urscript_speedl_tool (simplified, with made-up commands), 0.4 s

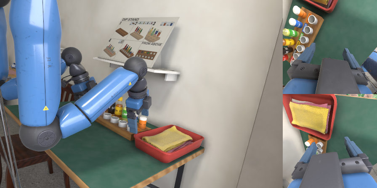R 31 243 730, 19 90 39, -34 44 -83, 94. L -162 243 810, 45 88 13, -36 31 -88, 94. Base. Camera 384, 3 19 98, 99 -15 0

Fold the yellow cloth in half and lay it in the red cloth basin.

right: speedl(in_tool([-0.040, 0.046, -0.026, 0.00, 0.07, 0.21]), a=5)
right: rq_move(0)
left: speedl(in_tool([-0.035, 0.001, -0.018, 0.04, -0.05, 0.24]), a=5)
left: rq_move(1)
set_base([0.000, 0.000, 0.000])
